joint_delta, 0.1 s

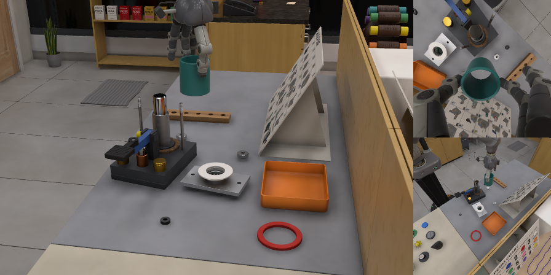R joints -16 42 25 73 -40 81 -101, 614 348 254, -2 1 -100, -50 86 2, 74, tips 0 -53 176, 30 94 176, 0 44 176, -30 97 176. Torso joints 853. Base. Camera 812 -893 625, -12 90 -42, 99 13 -2

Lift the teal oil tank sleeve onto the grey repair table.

R484558491462494468517485t500519498i500500500m500472493r500498501 B500500500
